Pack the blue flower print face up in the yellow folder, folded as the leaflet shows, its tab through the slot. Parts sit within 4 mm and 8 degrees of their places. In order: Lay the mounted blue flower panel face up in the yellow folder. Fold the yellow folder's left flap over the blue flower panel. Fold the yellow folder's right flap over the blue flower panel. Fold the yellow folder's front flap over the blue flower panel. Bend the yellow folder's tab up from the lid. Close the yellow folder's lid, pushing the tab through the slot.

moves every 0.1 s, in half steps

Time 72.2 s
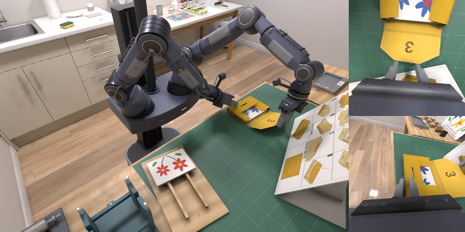C541 R567652440577559526551469420013e482553404 L605646399491599493581512557045e575564469

L477454534504498495500
L472456541505498493500
L464460551506500494500
L460466558507502492500
L459478562505504491500
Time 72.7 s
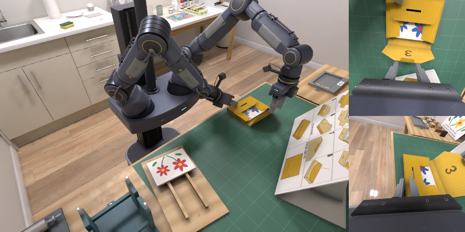C541 R567652440577559526551469420013e482553404 L597635410497600497582504557046e567552479

L459486562502506490500
L459496562498504493500
L459506562494502494500
L464520557493500495500
L467530550493500495500
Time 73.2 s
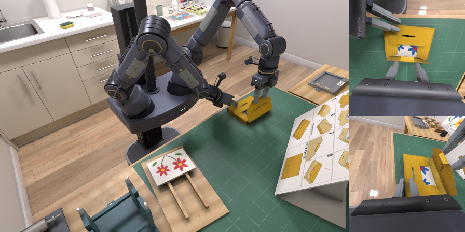C541 R567652440577559526551469420013e482554404 L587636426504600495583500555046e558543494

L472540541494500498500
R494520500 L478544532494500498500
R494516500 L485544522
R494510500 L491538514
R494506498 L496526505
